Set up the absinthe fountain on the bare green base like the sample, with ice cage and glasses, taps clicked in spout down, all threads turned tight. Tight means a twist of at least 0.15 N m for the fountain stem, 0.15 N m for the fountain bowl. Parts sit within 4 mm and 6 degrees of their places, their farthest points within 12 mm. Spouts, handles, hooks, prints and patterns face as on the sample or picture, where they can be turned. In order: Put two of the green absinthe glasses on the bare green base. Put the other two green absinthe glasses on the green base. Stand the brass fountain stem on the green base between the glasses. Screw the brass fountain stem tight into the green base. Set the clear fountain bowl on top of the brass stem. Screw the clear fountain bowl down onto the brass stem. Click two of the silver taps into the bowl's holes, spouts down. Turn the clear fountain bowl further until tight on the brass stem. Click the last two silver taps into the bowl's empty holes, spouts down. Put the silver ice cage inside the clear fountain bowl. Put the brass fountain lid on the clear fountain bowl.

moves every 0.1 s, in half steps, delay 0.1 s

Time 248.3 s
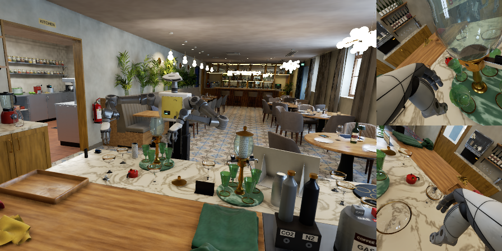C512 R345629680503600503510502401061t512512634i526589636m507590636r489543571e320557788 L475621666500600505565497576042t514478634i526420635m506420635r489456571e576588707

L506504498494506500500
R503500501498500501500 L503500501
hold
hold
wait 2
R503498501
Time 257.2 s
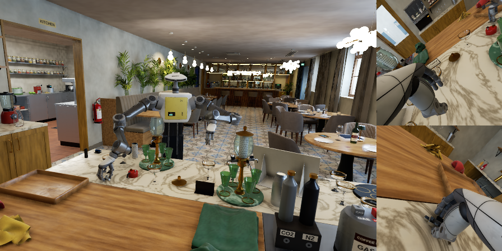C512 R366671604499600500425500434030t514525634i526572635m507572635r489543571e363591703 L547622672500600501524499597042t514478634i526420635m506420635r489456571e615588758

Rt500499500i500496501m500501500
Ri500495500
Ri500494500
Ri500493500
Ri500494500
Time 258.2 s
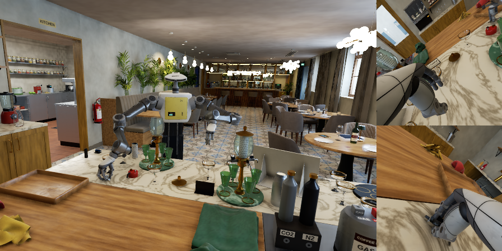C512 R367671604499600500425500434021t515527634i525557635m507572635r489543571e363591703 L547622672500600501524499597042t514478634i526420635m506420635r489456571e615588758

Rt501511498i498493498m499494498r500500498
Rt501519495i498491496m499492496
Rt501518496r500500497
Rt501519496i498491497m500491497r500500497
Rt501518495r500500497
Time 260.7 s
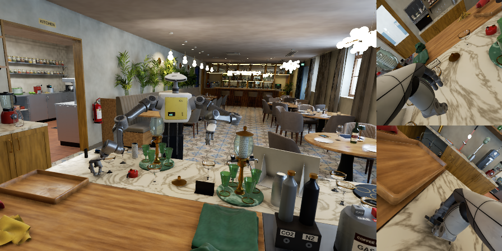C512 R342669620500600500403500524019t515528634i526555636m507571635r489547560e368593700 L547622672500600501524499597042t514478634i526420635m506420635r489456571e615588758

R482506515500512500500t500518495
R491508510t500518495
R498504505t500518495
Rt500518495
Rt500518496
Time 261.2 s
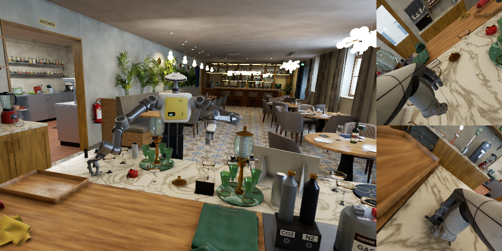C512 R337671622501600500406501533019t515528634i526555636m507571635r489547560e369594700 L547622672500600501524499597042t514478634i526420635m506420635r489456571e615588758

R501498504t500518496
Rt500514497i498493498m499493498
Rt500505499i499498499m500498499
Rt500500499i500501500m500501500
Rt500500499i500502501
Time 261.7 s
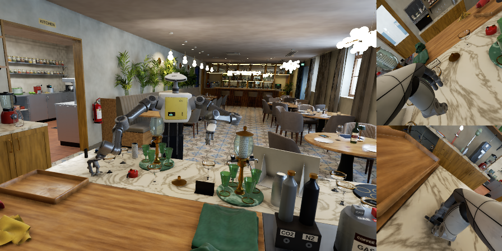C512 R337671622500600500406500533019t515527634i526554636m507571636r489547560e369594700 L547622672500600501524500597042t514478634i526420635m506420635r489456571e615589758

Rt500500499m500502500
Ri501506501
Rt500498500i500505500m500503500
Rt499495500i500512500m500506500r500498503
Rt499493500i500515498m500509500r500499505
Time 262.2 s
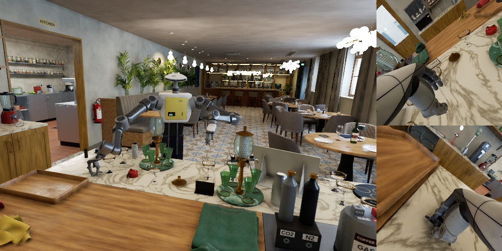C512 R338671622501600500406500533024t514525633i526558636m507573635r489547560e369594700 L547622672500600501524499597042t514478634i526420635m506420635r489456571e615589758

Rt499491500i500519499m500510500r500499507
Ri500517499m500508500r500499506
Rt499497501m500503500r500499505
Rt500501501r500498504
Rm500498500
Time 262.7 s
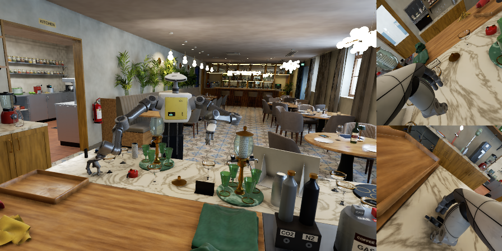C512 R337671623500600500406500533052t513515634i526581635m507585636r489545568e369594700 L547622672500600501524499597042t514478634i526420635m506420635r489456571e615588758

Rt501503500i500500501r500499502
hold
hold
Rt500501500
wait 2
R502496506
hold
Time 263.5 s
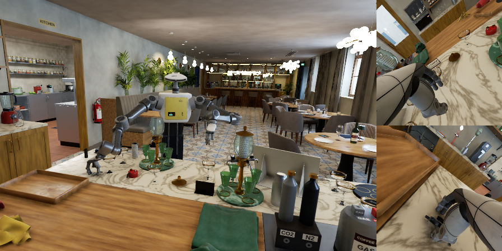C512 R337671623501600500406501533048t513518634i526583636m507583635r489543571e369594700 L547622672500600501524499597042t514478634i526420635m506420635r489456571e615588758

hold
hold
R501490504 L489482504t499504500i499497500m500496500
R501482504e500488494 L476464505t499507500i499493500m500493500
R500472504e492484497 L459444505500498500500t498510500i500490500m500490500
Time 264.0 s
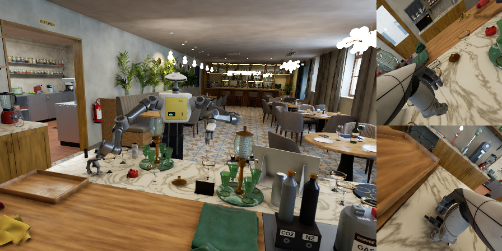C512 R338670623500600500406500533048t513518634i526583636m507583635r489543571e369594700 L545620672500600500524500597045t514480634i526418635m506418635r489456571e615588758

R501464502500498500500e489482500 L446430506t498511500i500489500m500489500
R499462503500488500500 L440420506500496500500t498512500i500489500m500489500
R501460504500476500500 L441416508500496500500t498512500i500489500m500489500
R502462506500468500500 L439414509500496500500t498511500i500489500m500489500
R501464504500462500500 L439414509500496500500t498511499i500489500m500489499
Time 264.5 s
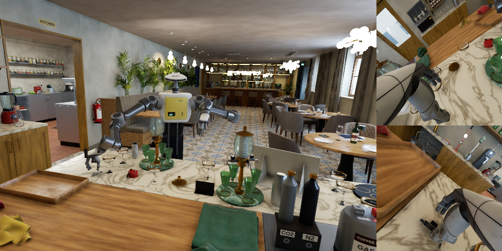C512 R338661623500600500402500521048t513519634i526583636m507583635r489543571e360588704 L530600673500600500521500598079t511497634i526401635m506401636r489456571e609581743

R501470502502460499500 L440416506500496500500t498511499i500490500m500489500
R501474502500462500500 L438416507500496500500i500495501m500491500
R501474504499462498500 L435420508500496500500i500496499e447438435
R501474504499460498500 L428426509500496500500t500501500e450416442
R501474504500460500500 L422434509500494500500e450398449
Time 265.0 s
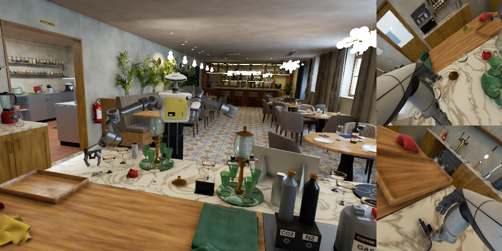C512 R338654623500600500401500484048t513519634i526583636m507583635r489543571e348581712 L512578675500600500517500599104t509510633i525391636m507388636r489456571e596566725

R501474502500462500500 L416444509501494502500e441408454
R501474502499462498500e476470520 L407458511499496503500e431420456
R501476504499460498500e476468522 L404470512498496501500e422430460
R501474504500460500500 L401482511498496501500e417434464
R501474502500462500500 L399492512501496502500e415442469
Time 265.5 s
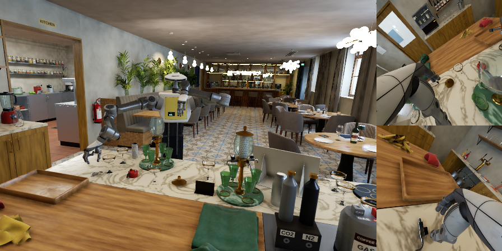C512 R338648623500600501414500449048t513519634i526583636m507583635r489543571e340573720 L487566677501600500512500599104t509510633i525392636m507387635r489456571e578541712

R501472502499464498500 L401496511501496502500e407460470
R501472504499466498500 L401498511498496501500
R501472504498470501500 L399498512498496501500
R501474502498476501500 L399498512499496503500e403460489
R501478502499482498500 L404502512e409456497
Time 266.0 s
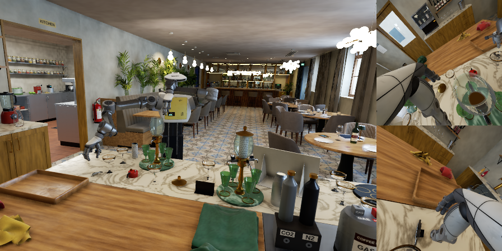C512 R338642623499600500433500426048t513519634i526583636m507583635r489543571e335565726 L461565679501600500508499600104t509510633i525392636m507387635r489456571e552531704

R503484503499488498500 L414506512499498503500
R503490503500494500500 L443518509
L474528504
L494520502
L501504502498500501500
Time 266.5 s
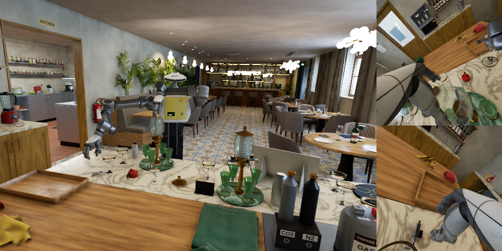C512 R337639623499600500441500419048t513519634i526583636m507583635r489543571e333563728 L442570681500600500506499600104t509510633i525392636m507387635r489456571e534526703

L501498504
hold
hold
hold
hold
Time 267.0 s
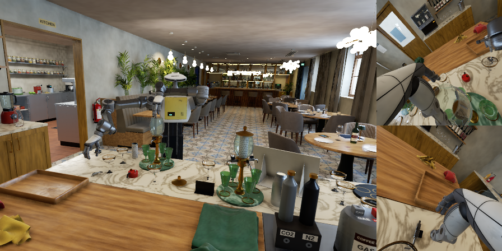C512 R337639623500600500441500419048t513519634i526583636m507583635r489543571e333563728 L441570681500600500506500600104t509510633i525392636m507387635r489456571e533527703

hold
L504498505
R501496502 L506498504
hold
hold
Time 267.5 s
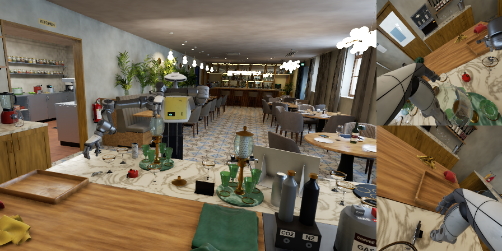C512 R337639623500600500441500419048t513519634i526583636m507583635r489543571e333563728 L442570681500600500506500600104t509510633i525392636m507387635r489456571e534527703

hold
L506504504
L509508505
R503496503 L509516505
L508522503
L505520502
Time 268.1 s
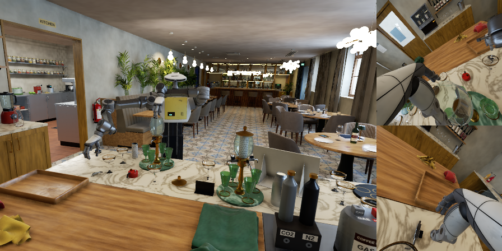C512 R338639623500600500441500419048t513519634i526583636m507583635r489543571e333563728 L443574681500600500506500600104t509510633i525392636m507387635r489456571e535528703

L503516503
L501514504
L501510504
L501506504
Li500494498
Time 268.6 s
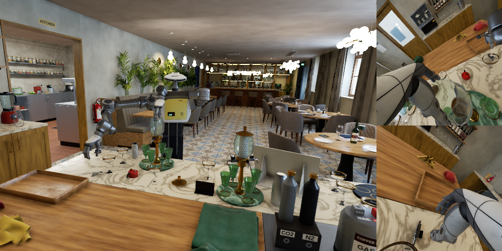C512 R338639623500600500441500419048t513519634i526583636m507583635r489543571e333563728 L444578681500600500506500600104t509510633i525392636m507387635r489456571e535531702

hold
Li501494498
Li501497499
hold
Li500499500
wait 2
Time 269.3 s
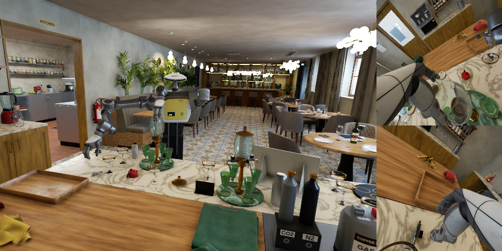C512 R338639623500600500441500419048t513519634i526583636m507583635r489543571e333563728 L444578681500600500506500600104t509510633i526388635m507387635r489456571e535532702

Lt501495501i500503501m500504500
Lt501494501i500506501m500505500
L501498504t501494501
Lt501496500m500505500
Lt500502500i500503500m500505500
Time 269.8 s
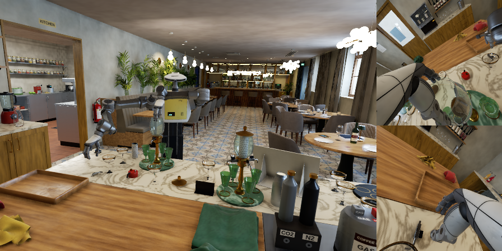C512 R338639623500600500441500419048t513519634i526583636m507583635r489543571e333563728 L444578681500600500506500600096t510505634i526393636m507392635r489456571e535532702

Li500504500m500505500
Lm500499500
Lt500488501m500504500r500500499
Lt501476502i499508502m500510500r500500497
Lt501467501i499513502m500516499
